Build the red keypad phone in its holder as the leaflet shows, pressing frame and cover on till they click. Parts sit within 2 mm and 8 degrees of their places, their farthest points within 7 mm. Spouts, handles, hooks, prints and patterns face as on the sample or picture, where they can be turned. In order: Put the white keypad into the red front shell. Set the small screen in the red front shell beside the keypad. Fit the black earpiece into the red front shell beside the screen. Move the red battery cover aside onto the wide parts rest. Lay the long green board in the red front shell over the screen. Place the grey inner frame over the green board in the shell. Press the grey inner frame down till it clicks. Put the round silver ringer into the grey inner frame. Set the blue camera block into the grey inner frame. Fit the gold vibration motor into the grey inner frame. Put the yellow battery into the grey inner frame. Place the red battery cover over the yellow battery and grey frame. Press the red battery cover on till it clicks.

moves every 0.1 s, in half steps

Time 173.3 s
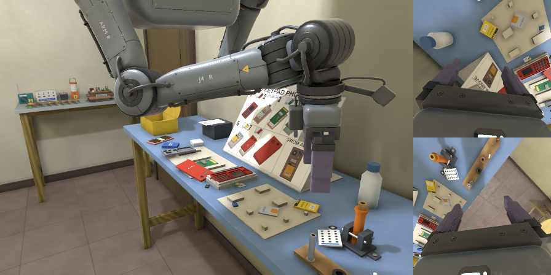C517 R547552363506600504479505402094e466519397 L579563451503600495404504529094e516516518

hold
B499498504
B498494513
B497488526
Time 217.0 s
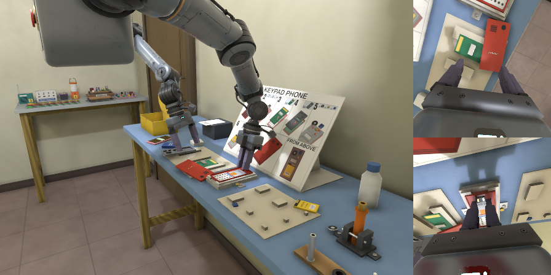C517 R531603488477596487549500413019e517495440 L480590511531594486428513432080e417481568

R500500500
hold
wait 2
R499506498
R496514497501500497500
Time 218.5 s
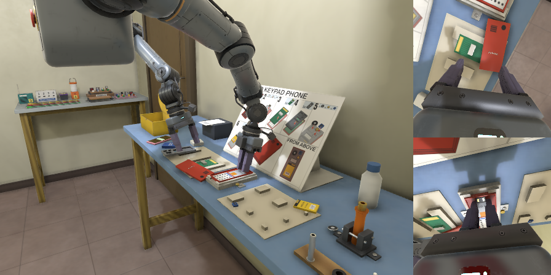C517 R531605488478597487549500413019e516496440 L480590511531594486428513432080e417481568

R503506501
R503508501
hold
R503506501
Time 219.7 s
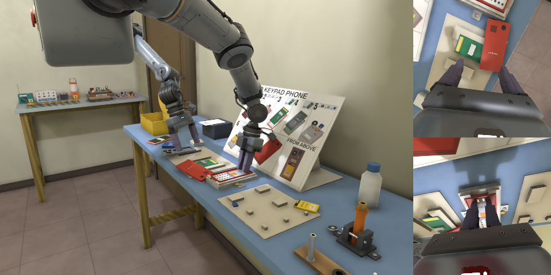C517 R531606488478597487549500413019e515497441 L480590511531594486428513432080e417480568

R502506499
R502506499
hold
hold
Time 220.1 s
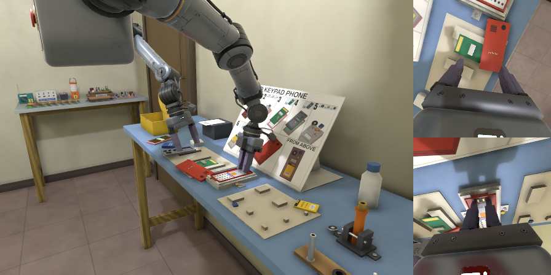C517 R531606488478597487549500413019e515497441 L480590511531594486428513432080e417480568

R502500499
R502496499
R500498500
R496502500
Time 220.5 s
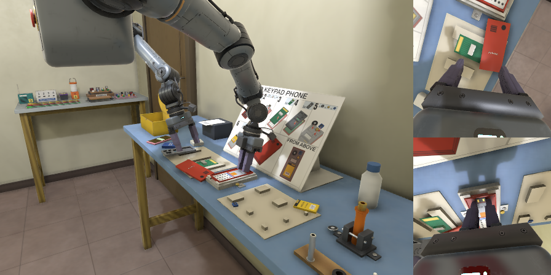C517 R531606488478597487549500413019e516496441 L480590511531594486428513432080e417481568

R496506500
R498506501
R500506500
hold
hold
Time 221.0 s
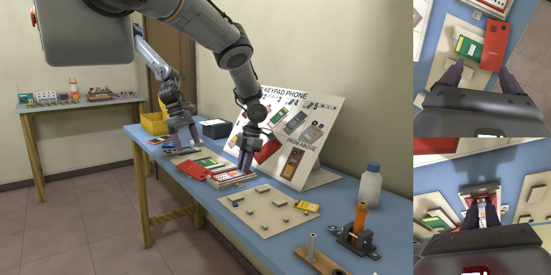C517 R531606488478597487549500413019e515497441 L480590511531594486428513432080e417480568

R500500500
R500496500
R499498498
R497502495
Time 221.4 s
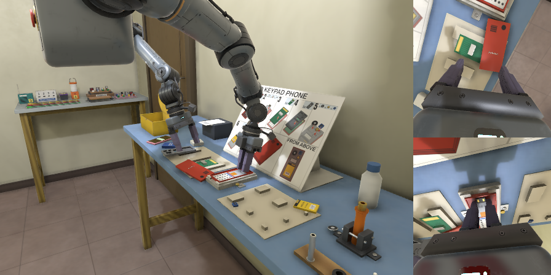C517 R531605488478597487549500413019e516496440 L480590511531594486428513432080e417481568

R498506496
R499506498
hold
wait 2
R500500500
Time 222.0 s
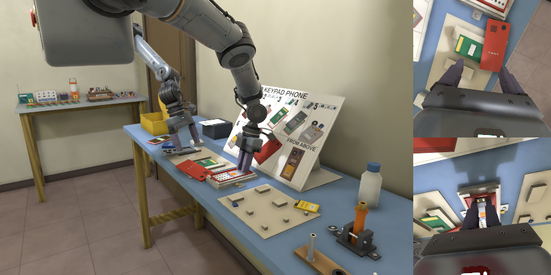C517 R530606487478597488549500413019e517496440 L480590511531594486428513432080e417480568

hold
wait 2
R499500498500500500510
R499500498500500500507
hold
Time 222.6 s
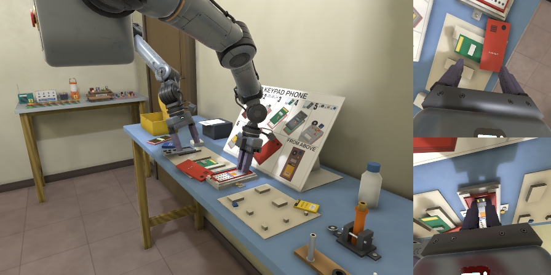C517 R530606487478597488549500413019e517496440 L480590511531594486428513432080e417480568

hold
hold
hold
R500498500
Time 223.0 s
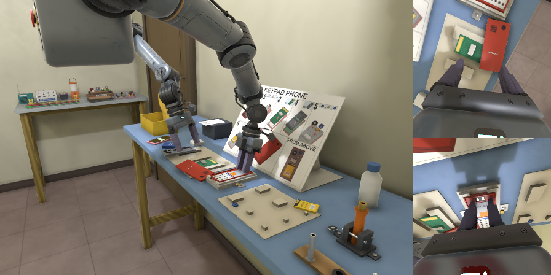C517 R530606487478597487549500413026e517496440 L480590511531594486428513432080e417480568

R499490498
R502482487 L501502497
R507472467503500494500e574472438 L506504490
R511464451507498487500e592468409 L510508481
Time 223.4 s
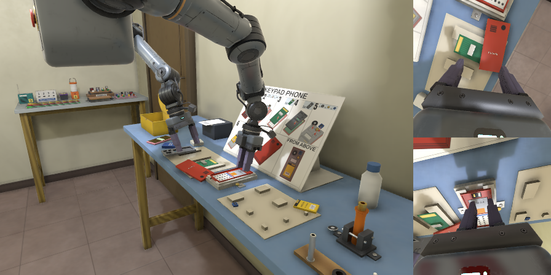C517 R530602484480597488549500413026e526492433 L480590511531594486428513432080e418481568

R515464438512496480500e590472387 L520516465
R511470426515494476500e576480378 L528524451
R513472414516494474500 L532530440
R513474409517494473500 L530532441
